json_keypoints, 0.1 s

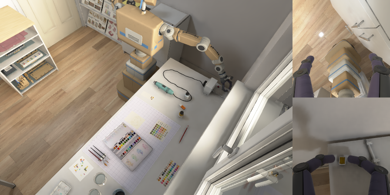R 93 -929 24, -13 -69 -71, -98 19 0, 26, tips 0 -21 130, 0 21 131. L 264 344 176, 0 0 -100, 77 -64 0, 126, tips 0 75 146, 0 -74 147. Base. Camera -1171 -913 1406, 45 32 -84, 61 -80 2
{"right": {"points": [109.0, -845.7, 108.8, 115.4, -933.3, 24.0, 70.7, -924.6, 23.9], "thumb": [0.0, -21.3, 129.9], "index": [0.0, 20.8, 130.9]}, "left": {"points": [263.9, 343.7, 296.1, 319.8, 296.6, 176.1, 207.9, 390.6, 176.1], "thumb": [0.0, 74.6, 146.0], "index": [0.0, -74.1, 146.5]}, "base": [0.0, 0.0, 0.000]}

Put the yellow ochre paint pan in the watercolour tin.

{"right": {"points": [106.0, -845.8, 94.2, 112.3, -933.4, 9.4, 67.7, -924.7, 9.2], "thumb": [0.0, -21.2, 130.0], "index": [0.0, 20.2, 130.7]}, "left": {"points": [263.9, 343.7, 296.0, 319.8, 296.6, 176.1, 208.0, 390.6, 176.0]}, "base": [0.1, 0.0, 0.000]}
